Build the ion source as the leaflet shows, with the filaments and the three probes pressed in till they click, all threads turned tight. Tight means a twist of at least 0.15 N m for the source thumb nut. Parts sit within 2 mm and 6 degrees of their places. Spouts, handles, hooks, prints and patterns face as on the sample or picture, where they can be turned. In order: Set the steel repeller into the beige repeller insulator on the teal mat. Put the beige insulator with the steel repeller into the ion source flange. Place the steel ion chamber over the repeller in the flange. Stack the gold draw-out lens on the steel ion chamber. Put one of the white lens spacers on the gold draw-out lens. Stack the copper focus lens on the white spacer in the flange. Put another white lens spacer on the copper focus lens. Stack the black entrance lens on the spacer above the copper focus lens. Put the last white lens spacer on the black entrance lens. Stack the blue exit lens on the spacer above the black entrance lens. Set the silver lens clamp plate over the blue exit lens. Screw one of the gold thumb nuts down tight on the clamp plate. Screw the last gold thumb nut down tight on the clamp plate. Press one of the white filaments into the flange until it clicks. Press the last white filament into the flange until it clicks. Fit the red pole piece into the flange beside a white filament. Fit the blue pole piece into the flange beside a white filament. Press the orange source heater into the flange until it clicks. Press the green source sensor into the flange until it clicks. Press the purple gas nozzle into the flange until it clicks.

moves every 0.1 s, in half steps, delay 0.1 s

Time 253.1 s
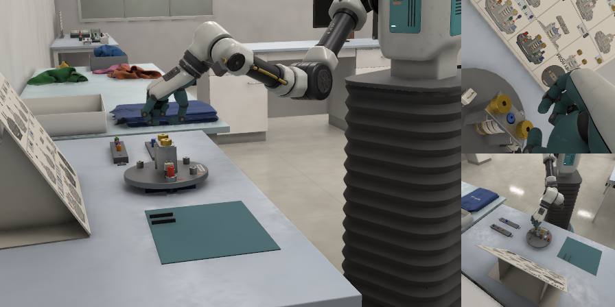C514 R460570586486597521407495463010t518529607i517565608m507544574r490540566l478539559e548553629

R477516614491530496500
R475516615489528497500
R476516617489528497500
R476516617489528497500
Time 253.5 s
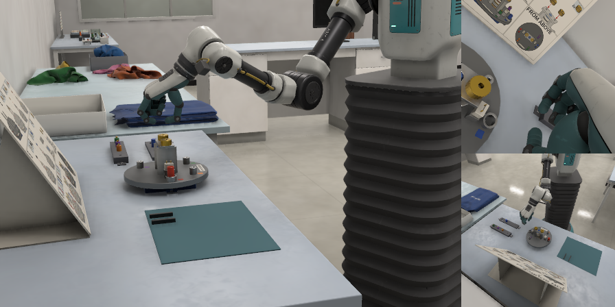C514 R456573605492598517402495481010t518529607i517565608m507544574r490540566l478539559e544560644

R476514617489530497500
R476516617489530497500
R478516616489530497500
R478516616489528497500
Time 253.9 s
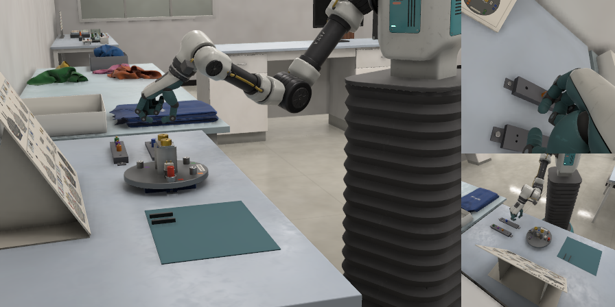C514 R451578630496600509400496503010t518529607i517565608m507544574r490540566l478539559e539563664

R479516613489528497500
R479528601492526498500
R483540585492522498500
R492548553495514499500
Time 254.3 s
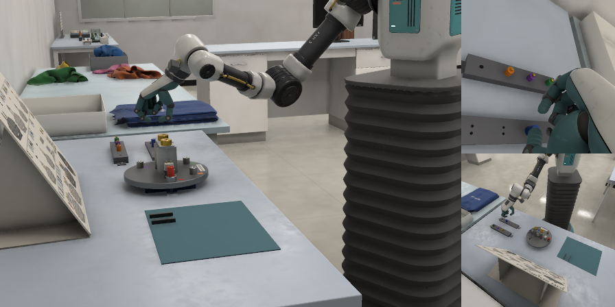C514 R446582652499600502402499521010t518529607i517565608m507544574r490540566l478539559e535561685

R499546526
R501530506
hold
R502498499
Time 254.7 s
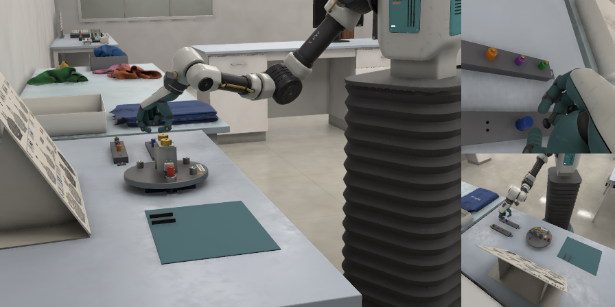C514 R445591659500600500404501527010t518529607i517565608m507544574r490540566l478539559e537562692

hold
hold
R499506498
R498514497
R498520497
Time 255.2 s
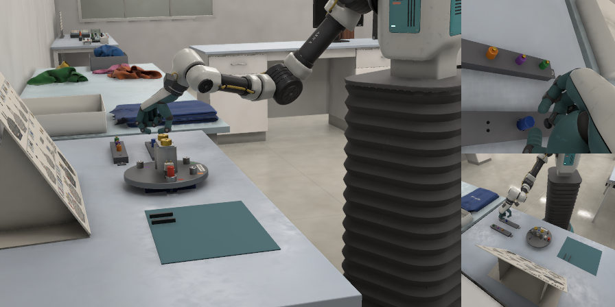C514 R445592659500600500404500527010t518529607i517565608m507544574r490540566l478539559e537562692

R500518500
R500518500
R503516501
R503510501
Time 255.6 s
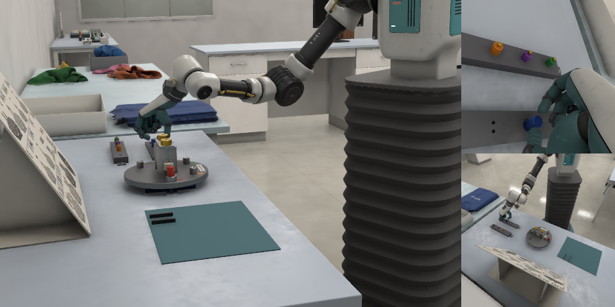C514 R444596658500600500404500527010t518529607i517565608m507544574r490540566l478539559e538563690

hold
hold
hold
Rt500505500i501495500
hold
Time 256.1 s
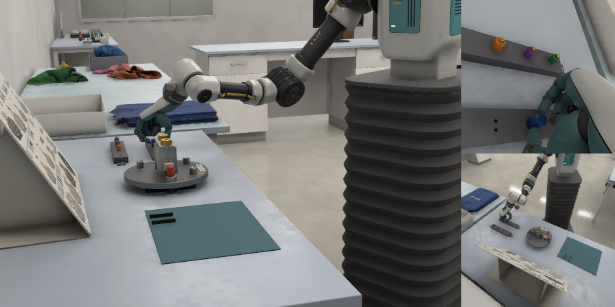C514 R444598658500600500404500527010t518529607i517565608m507544574r490540566l478539559e538563690

Ri501495500
Rt500499500
Rt500500498i500497498r500500499
Rt501503497i501495497m500500497r500500497l501500498
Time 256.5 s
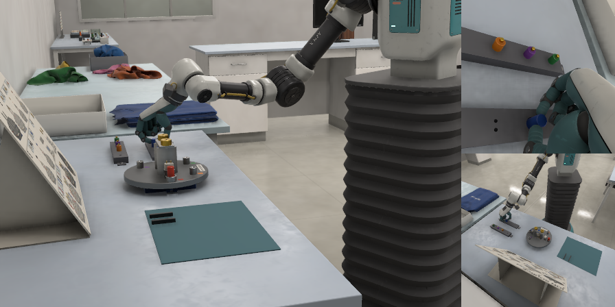C514 R444598658500600500404500527004t518532607i518560608m507544574r490540566l478539559e538563690

Rt501507496i501494496
Rm500500497r500500497l501500497
Rt500507498i501493497m500500497r500500497
Ri501492497m500500497l500500498
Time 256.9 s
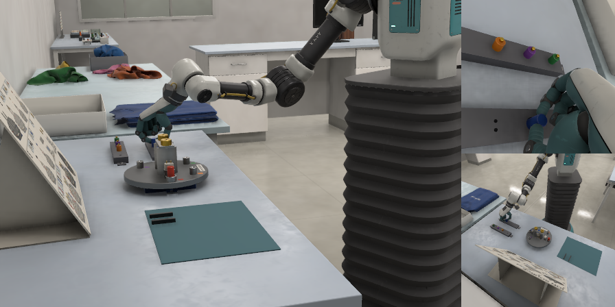C514 R444598658500600500404500527003t518534605i518559607m507544570r491540563l479539557e538563690

Rm500500497r500500497l500500498
R502494499m500500497l500501498
R502492499t501507497m500500497r500500497l500501498
R503490501
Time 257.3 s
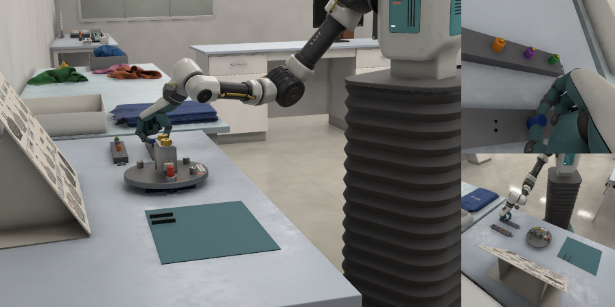C514 R444598658500600500404500527003t518533606i518559608m507544566r491540559l479540554e538563690

R503486501m500501497r499501498l500501498
R503480501
R503476498
R503474498r500501499l500501499
